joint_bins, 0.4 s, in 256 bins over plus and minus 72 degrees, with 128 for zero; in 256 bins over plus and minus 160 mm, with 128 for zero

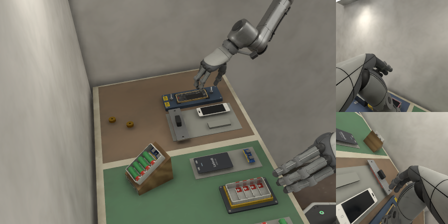R joints -56 48 1 122 -20 -24 57, 249 -548 106, 17 -25 -95, 97 -10 20, 64, tips 12 11 134, 26 90 136, 7 91 135, -11 43 71. L joints 18 25 -38 126 -15 -59 90, 610 68 340, 53 -61 -59, -85 -35 -40, 104, tips 9 10 133, 25 -112 135, 7 -113 135, -11 -113 131. Torso joints 915. Base. Camera 1149 425 944, -48 -66 -58, -76 64 -10

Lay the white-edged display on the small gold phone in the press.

124 155 120 125 121 150 109 157 128 128 128 128 128 128 128 128 128 128 128 128 128 128 128 128 128 128 128 255 128 128 128 128 128 128 128 128 128 128 128 128 128 128 128 128
